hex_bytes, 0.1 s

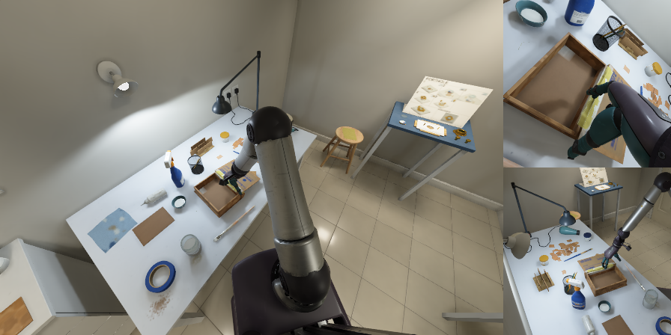R -99 760 511, 15 98 -14, -70 20 68, 96, tips 15 -13 123, 24 105 124, 7 107 125, -10 40 66, -22 39 59. Base. Camera 849, 0 76 65, 100 0 0

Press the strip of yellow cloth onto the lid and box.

804818854800800800000800800800800800800800800800800800800800800800800800800
